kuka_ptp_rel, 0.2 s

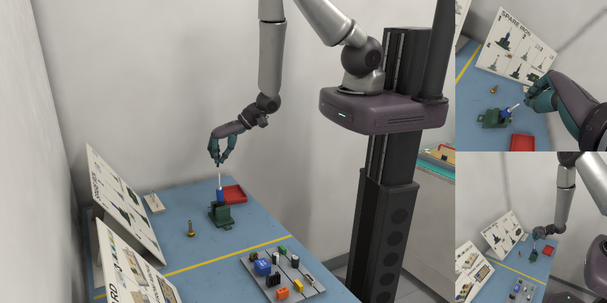R joints -1 51 -12 129 -5 -50 11, 488 -55 228, 23 -4 -97, 97 -12 23, 0, tips 15 39 125, 21 54 126, 4 52 125, -13 47 122, -28 49 109. Torso joints 914. Base. Camera 660 913 660, -19 -90 -38, -98 21 -3

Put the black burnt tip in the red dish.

PTP_REL {A1 -2.45, A2 -4.40, A3 -3.55, A4 3.21, A5 3.65, A6 1.39, A7 -4.14}
